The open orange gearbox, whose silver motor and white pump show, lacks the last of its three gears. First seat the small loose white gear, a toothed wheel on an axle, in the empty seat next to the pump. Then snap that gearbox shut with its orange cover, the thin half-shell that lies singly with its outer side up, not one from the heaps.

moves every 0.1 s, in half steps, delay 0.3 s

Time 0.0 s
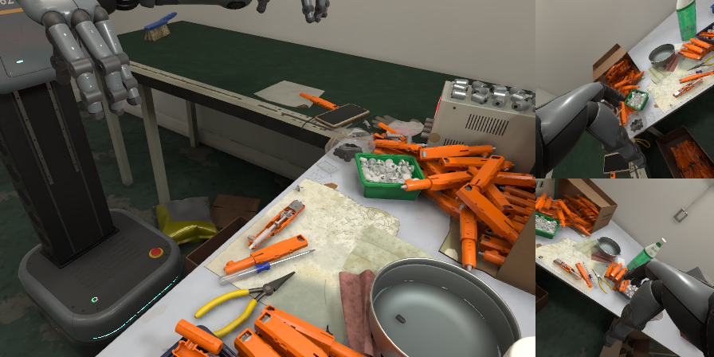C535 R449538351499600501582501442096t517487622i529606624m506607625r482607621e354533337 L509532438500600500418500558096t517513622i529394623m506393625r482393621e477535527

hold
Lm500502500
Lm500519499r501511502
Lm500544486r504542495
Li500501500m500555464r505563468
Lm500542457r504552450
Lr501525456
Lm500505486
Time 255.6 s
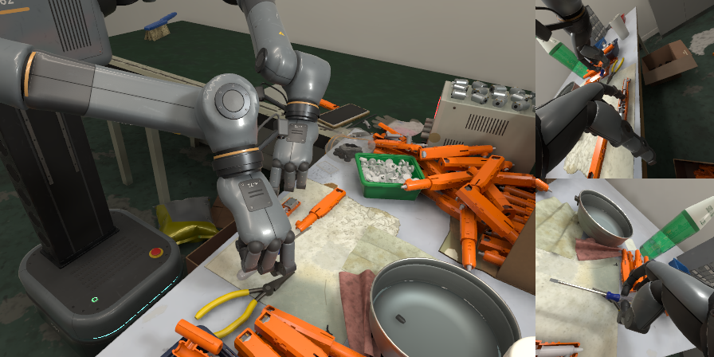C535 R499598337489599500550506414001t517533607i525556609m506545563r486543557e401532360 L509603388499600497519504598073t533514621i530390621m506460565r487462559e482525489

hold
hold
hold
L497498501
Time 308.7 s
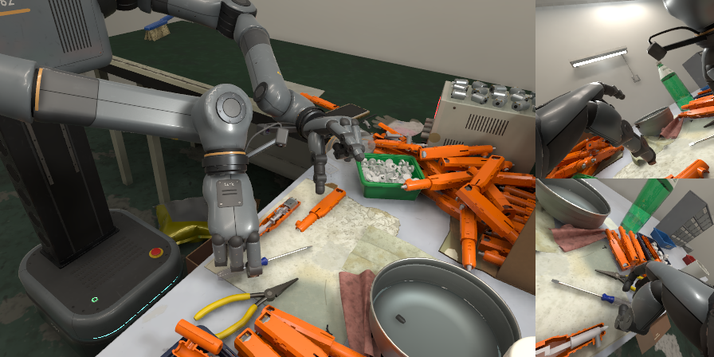C535 R491605344499600501518501402013t517526608i526567609m506543575r487540567e397535357 L532584376527553420468584544073t533514621i530390621m506460565r487462559e480549503

R500516500
hold
R501502498
hold
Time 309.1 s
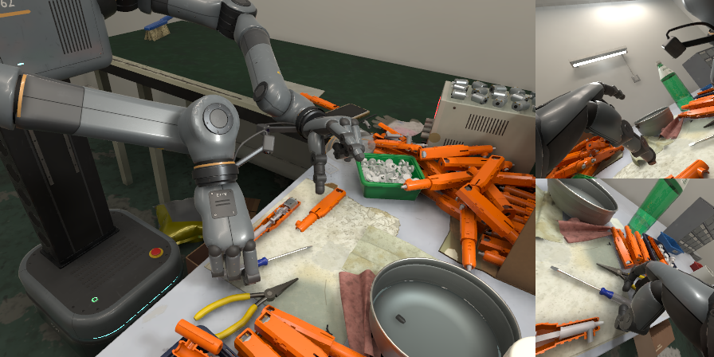C535 R490609344499600501525501403013t517526608i526567609m506543575r487540567e396536356 L532583376527553420468584545073t533514621i530390621m506460565r487462559e480549503

hold
hold
R499502502
hold
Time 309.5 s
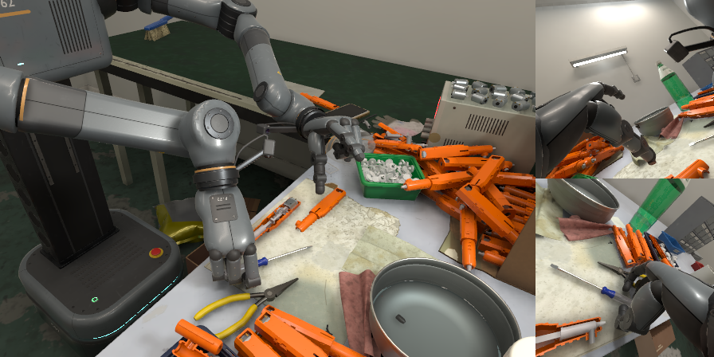C535 R490609344499600501525501403013t517526608i526567609m506543575r487540567e396537356 L532584376527553420468584545073t533514621i530390621m506460565r487462559e480549504

R500504500
R500504500
R500504500
R500504500
R498504499
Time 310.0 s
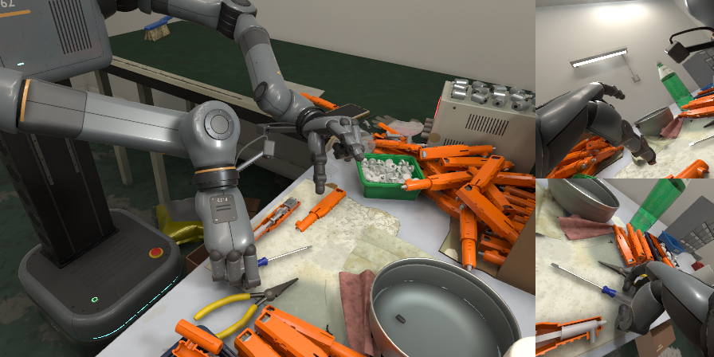C535 R490610344499600501525501403013t517526608i526567609m506543575r487540567e396537356 L532584376527553420468584545073t533514621i530390621m506460565r487462559e480549504

R498504499
R500506500
R500500500
hold
hold
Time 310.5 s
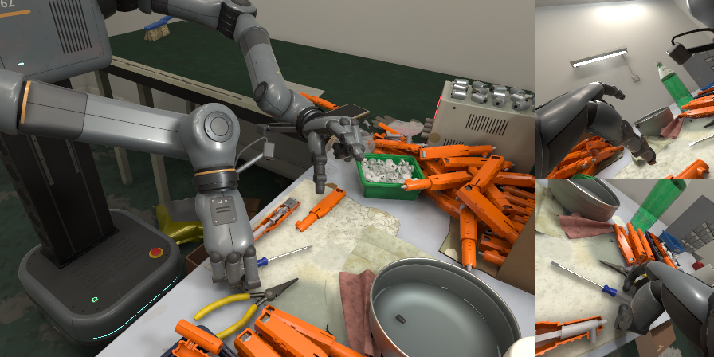C535 R490611344499600501525501403013t517526607i526567609m506543575r487540567e396537356 L532583376527553420468584545073t533514621i530390621m506460565r487462559e480549504

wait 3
Rt500502500i500499500
Rt500505500i500495500
hold
R500502500i500495500
Ri500495500
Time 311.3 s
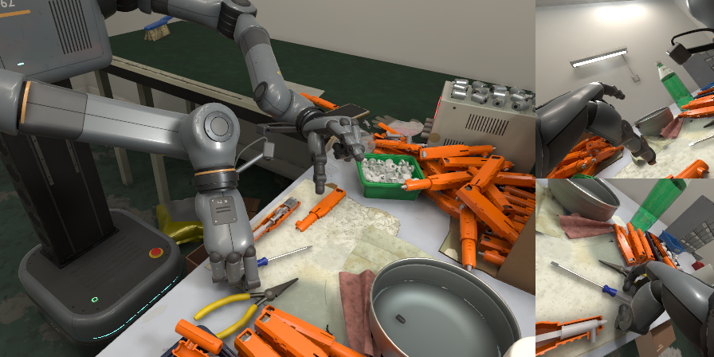C535 R490610344499600501525501403011t517528608i526565609m506543575r487540567e396537356 L532584376527553420468584545073t533514621i530390621m506460565r487462559e480549503

Rt500501500i500495500
Rt500502500i500495500
Rt500499499i500499499
Rt501505497i500495496m500500498r500500498
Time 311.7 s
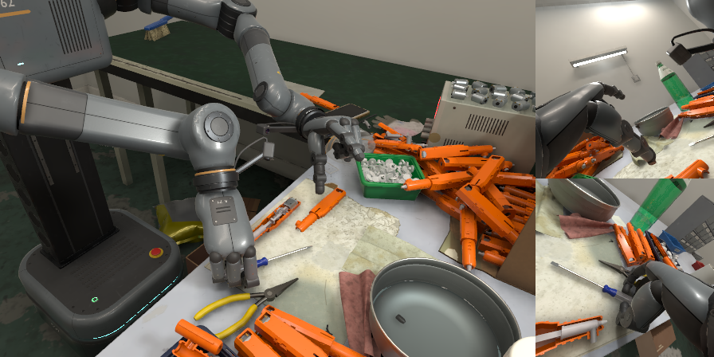C535 R490610344499600501525501403004t517531608i525559609m506543575r487540567e396537356 L532583376527553420468584545073t533514621i530390621m506460565r487462559e480549503

Rt501511495i499490494m500500497r500500497
R500500500t502514494i499488493
Rm500500497r500500497
Rt503514494i499488494m500500497r500500497
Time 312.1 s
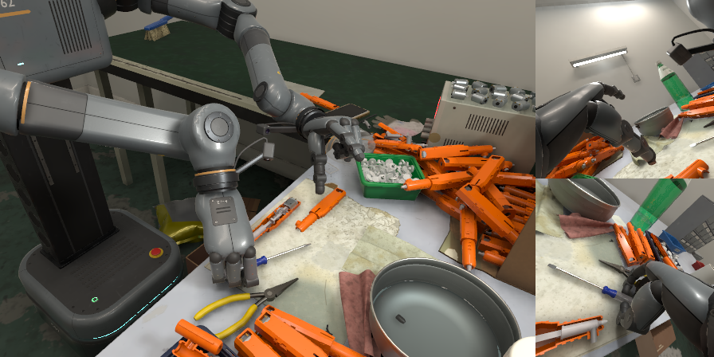C535 R490611344499600501525501403002t517532606i525557607m506544573r487540565e396538356 L532584376527553420468584545073t533514621i530390621m506460565r487462559e480549504

Rm500500497
Rt504514494m500500497r500500497
Rm500500497
R500496500
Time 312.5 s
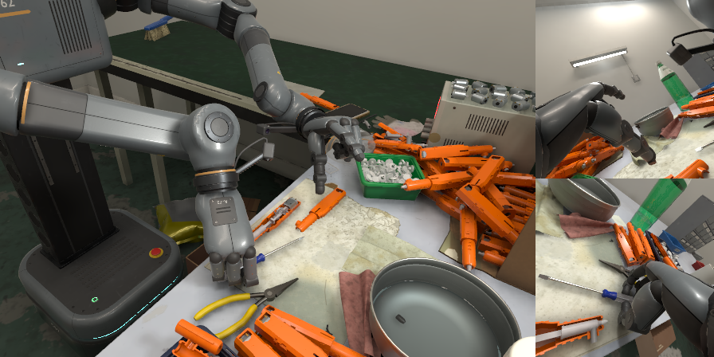C535 R490611344499600501525501403000t515533607i525555607m506544570r487540561e396538356 L532584376527553420468584545073t533514621i530390621m506460565r487462559e480549504

R500490500m500500497r500501498
R500486500
R500486500
R500490500m500501498r500501498
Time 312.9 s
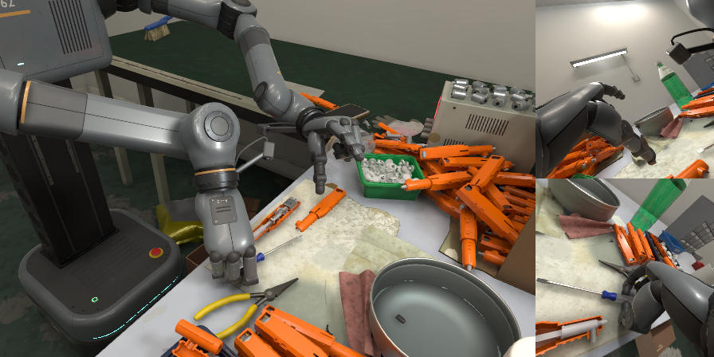C535 R490610344499600501525501403000t515533607i525556608m506544567r487541559e396537356 L532584376527553420468584545073t533514621i530390621m506460565r487462559e480549504

hold
R500498500
hold
hold
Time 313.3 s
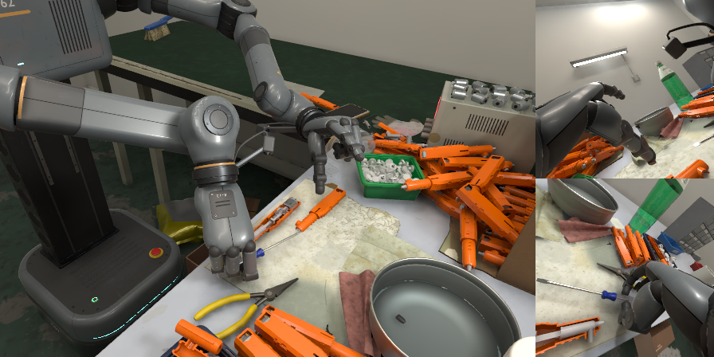C535 R490608344499600501525501403000t515533607i525556608m506545564r487542557e396536356 L532584376527553420468584545073t533514621i530390621m506460565r487462559e480549503

R500498500497500503500
R501494503493500508500
R503494503490500509500
R501494503490500509500
R500494500490500509500
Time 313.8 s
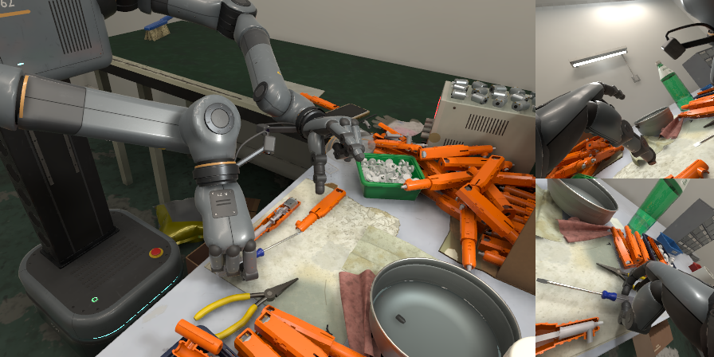C535 R490607344496600499525500403001t515533607i525556608m506545564r487542556e397536357 L532584376527553420468584545073t533514621i530390621m506460565r487462559e480549503

R502494501490500509500
R501496503493500508500t505514493r500501500
hold
hold
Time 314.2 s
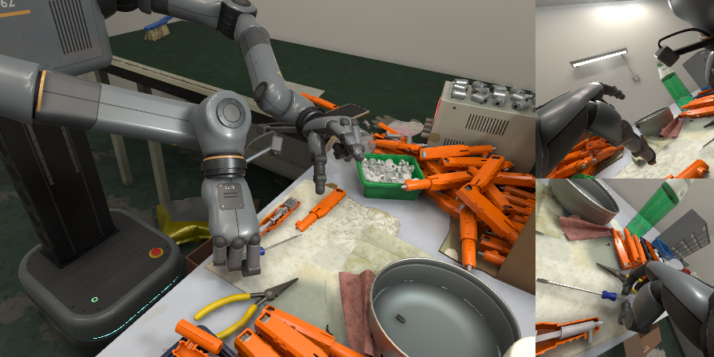C535 R490606344489599491525494403001t515533607i525556608m506545564r487542556e401536360 L532584376527553420468584545073t533514621i530390621m506460565r487462559e480549503

hold
R499502497
R501504498
R500504500
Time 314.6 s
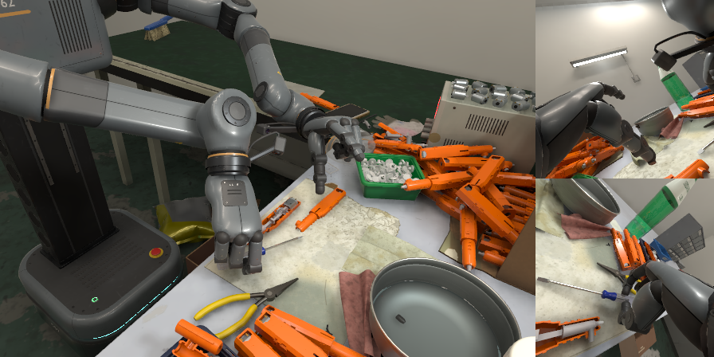C535 R490606344487599490526494404001t516533607i525556608m506545564r486543556e401536361 L532584376527553420468584545073t533514621i530390621m506460565r487462559e480549504

R500504500
hold
R500504500
hold
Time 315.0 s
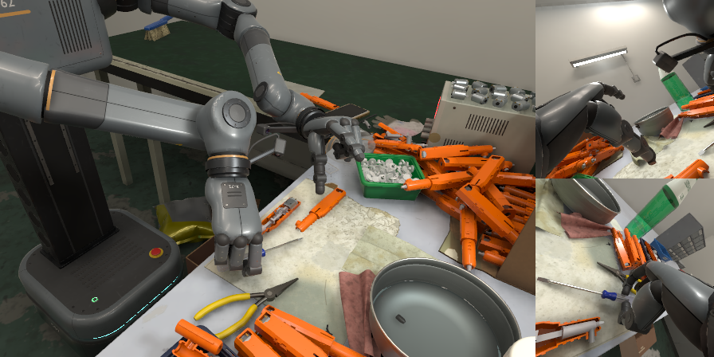C535 R490607344487599490526494404001t516533607i525556608m506545564r486543556e401536361 L532584376527553420468584545073t533514621i530390621m506460565r487462559e480549503

hold
hold
R500496500
R500494500t506515493i499488494
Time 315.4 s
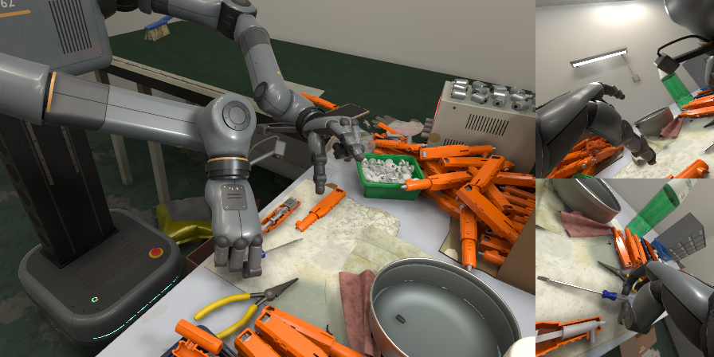C535 R490607344487599490526494404001t516533607i525556608m506545564r486543556e402537361 L532584376527553420468584545073t533514621i530390621m506460565r487462559e480549503

R500494500
R500494500
R500494500
R500494500
hold
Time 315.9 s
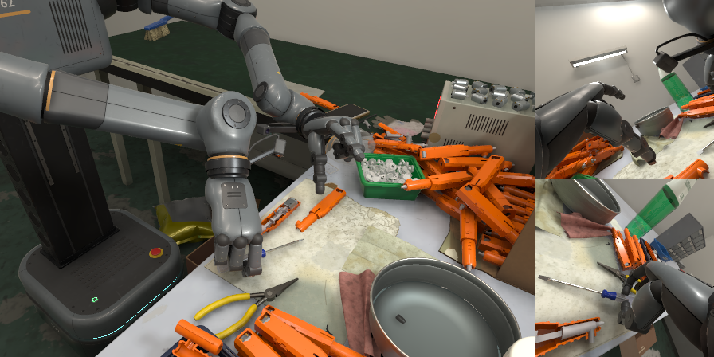C535 R490606344487599490526494404001t517533607i525556608m506545564r486543556e401536361 L532584376527553420468584545073t533514621i530390621m506460565r487462559e480549503

hold
hold
R500502500503500497500i499487491
R500504500504500495500
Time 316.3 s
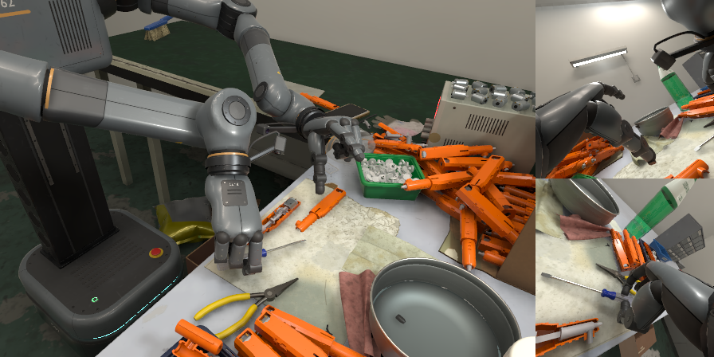C535 R490605344487599490526494404000t517534607i525556609m506545564r486543556e401536361 L532584376527553420468584545073t533514621i530390621m506460565r487462559e480549504

R498504499504500495500
R498504499504500495500
R498504499504500493500
R498504499504500493500
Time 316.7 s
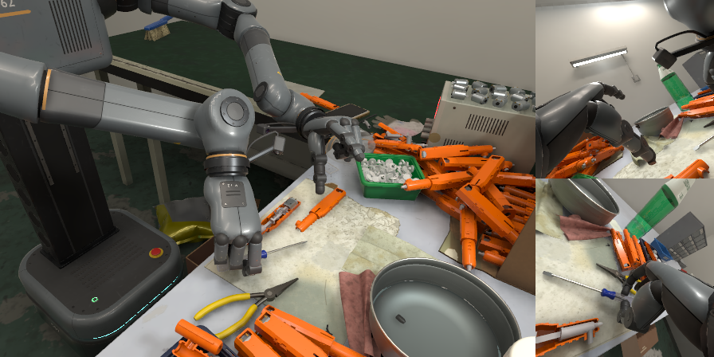C535 R490606344490599492525495403000t517534607i525556609m506545564r486543556e400536360 L532584376527553420468584545073t533514621i530390621m506460565r487462559e480549504

R498504499504500495500
R500504500504500495500
R500502500
hold
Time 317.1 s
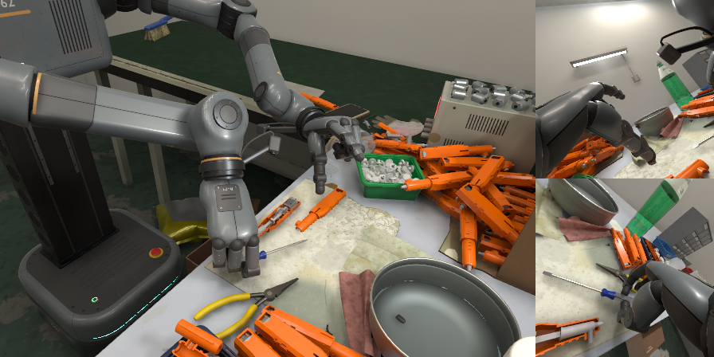C535 R490607344494600495525497403000t517534607i525556609m506545564r486543556e398536358 L532584376527553420468584545073t533514621i530390621m506460565r487462559e480549504

hold
hold
hold
hold
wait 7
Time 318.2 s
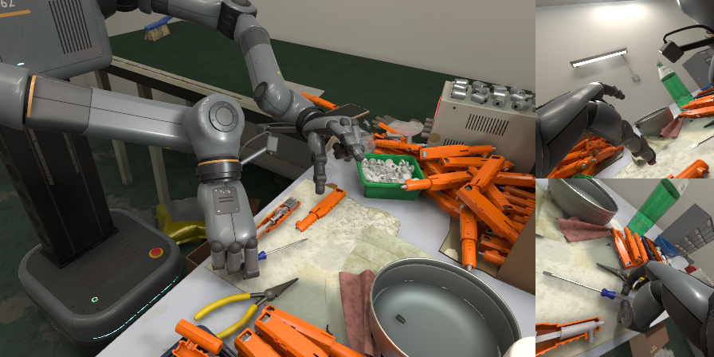C535 R490607344496600497525498403000t517534607i525556609m506545564r486543556e397537357 L532584376527553420468584545073t533514621i530390621m506460565r487462559e480549504

hold
hold
hold
hold
Rt504513493
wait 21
R500502500496500507500e515496511
R501502503490500509500e523494518
R501500503492500506500t503513494i499486490
R500500500497500503500
hold
R500500500
